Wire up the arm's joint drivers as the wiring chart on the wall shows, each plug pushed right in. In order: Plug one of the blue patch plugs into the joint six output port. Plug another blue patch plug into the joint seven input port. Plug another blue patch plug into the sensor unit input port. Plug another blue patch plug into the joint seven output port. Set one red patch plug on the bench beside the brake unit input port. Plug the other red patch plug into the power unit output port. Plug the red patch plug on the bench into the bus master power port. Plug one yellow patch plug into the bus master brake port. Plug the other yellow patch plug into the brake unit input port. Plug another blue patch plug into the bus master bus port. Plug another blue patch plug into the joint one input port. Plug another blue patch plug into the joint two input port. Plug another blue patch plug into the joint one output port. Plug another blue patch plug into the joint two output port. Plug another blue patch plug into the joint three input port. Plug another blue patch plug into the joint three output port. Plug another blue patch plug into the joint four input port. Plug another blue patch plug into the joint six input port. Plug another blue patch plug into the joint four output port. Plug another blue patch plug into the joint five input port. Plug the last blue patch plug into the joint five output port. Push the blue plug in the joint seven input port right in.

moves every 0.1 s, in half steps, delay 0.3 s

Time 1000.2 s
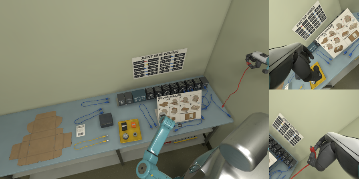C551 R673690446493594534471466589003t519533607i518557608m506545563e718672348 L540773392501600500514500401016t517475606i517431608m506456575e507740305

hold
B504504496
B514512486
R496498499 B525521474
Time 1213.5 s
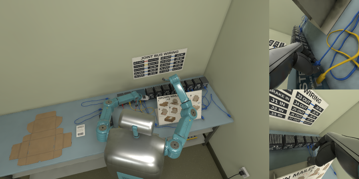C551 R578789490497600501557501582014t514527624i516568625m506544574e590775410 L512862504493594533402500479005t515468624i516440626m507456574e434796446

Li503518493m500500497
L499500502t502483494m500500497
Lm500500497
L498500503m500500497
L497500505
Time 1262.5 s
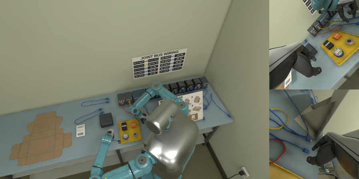C551 R513854435502598478600500508015t515526624i515568626m506544574e540785481 L441831392500600500508500400015t515474624i515432625m506457574e432778297

R523502495500482500500
R513500499500492500500
hold
hold
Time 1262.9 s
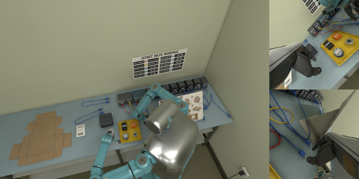C551 R519855432507598480594500534015t515526624i515568626m506544574e537786479 L441831392500600500508500400015t515474624i515432625m506457574e432779297

hold
R500510503
R501520506
R503534507
R501542508
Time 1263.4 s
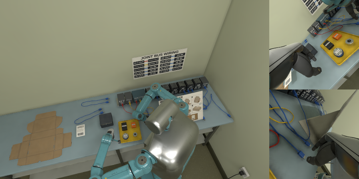C551 R520855432508598480593500536015t515526624i515568626m506544574e538786479 L441831392500600500508500400015t515474624i515432625m506457574e432779297

R500542507498500499500
R499536504
R500530503
R500522500
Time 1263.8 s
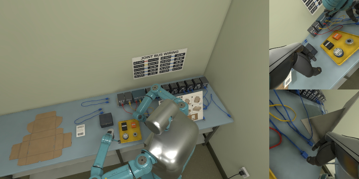C551 R521862434508598480593500536015t515526624i515568626m506544574e538789479 L441831392500600500508500400015t515474624i515432625m506457574e432779297

R500516500
R500510500
hold
R500502500
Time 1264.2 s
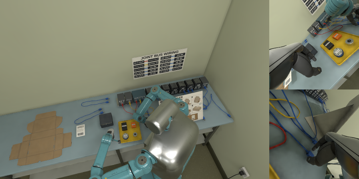C551 R521868434508597479593500536015t515526624i515568626m506544574e539793478 L441831392500600500508500400015t515474624i515432625m506457574e432779297

hold
R500500500
Rt500503500i500496500
Rt500505500i501494500
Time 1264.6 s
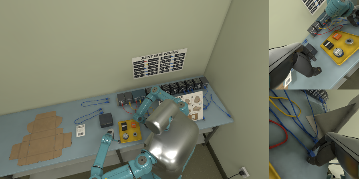C551 R521870434508597479593500536015t515526624i515568626m506544574e539794477 L441831392500600500508500400015t515474624i515432625m506457574e432779297

hold
Rt500505500i501494500
Rt500504500i500494500
Rt500504500i500494500
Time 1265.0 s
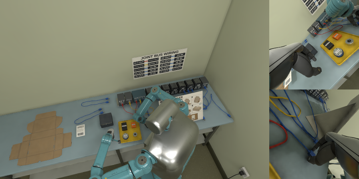C551 R521870434508597479593500536010t515529624i516564626m506544574e539794477 L441831392500600500508500400015t515474624i515432625m506457574e432779297

Rt500501499i500498499
Rt500508498i501492497m500500499
Rt501515495i502486494m501500497
Rt502519494i503482493
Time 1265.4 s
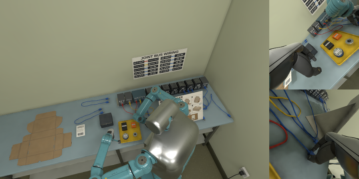C551 R521870434508597479593500536005t515532625i516560626m506544574e539794477 L441831392500600500508500400015t515474624i515432625m506457574e432779297

Rm500500497
R500494500m500500497
R500486500500502500500m500500497
R499478504500504500500m500500497
R499470512500508500500
